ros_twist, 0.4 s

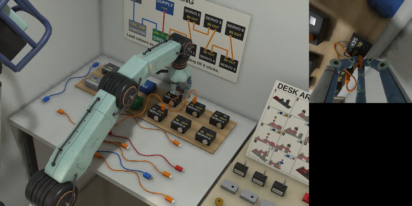R 681 -29 64, 17 1 -98, 98 1 17, 7, tips 0 -13 146, 4 9 144, -8 7 145. Base. Camera -564 -673 1152, 66 40 -64, 56 -83 5

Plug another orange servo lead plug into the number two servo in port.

twist: {linear: {x: 0.001, y: 0.003, z: -0.007}, angular: {x: 0.00, y: 0.00, z: 0.00}}
gripper: {position: 0.006}
thumb: {thumb_x: 0.000, thumb_y: 0.000, thumb_z: 0.000}
index: {index_x: 0.000, index_y: 0.000, index_z: 0.000}
middle: {middle_x: 0.000, middle_y: 0.000, middle_z: 0.000}
cmd_vel: {linear: {x: 0.000, y: 0.000}, angular: {z: 0.000}}
